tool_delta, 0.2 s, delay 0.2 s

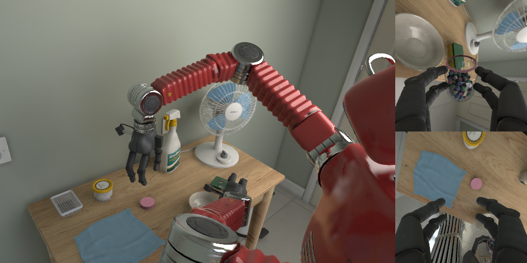R -110 512 668, 0 100 0, 31 0 95, 59, tips 18 -37 147, 18 37 147, -18 37 147, -18 -37 147. L 169 604 720, 11 49 86, 35 -83 43, 50, tips 19 33 146, 18 -33 146, -18 -34 146, -18 33 146. Camera 710, 5 47 88, 100 -10 0

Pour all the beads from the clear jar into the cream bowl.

R500500500500500500499t500500500i500500500m500500500r500500500 L491499506499496490485t500470490i500542483m500543483r500458483
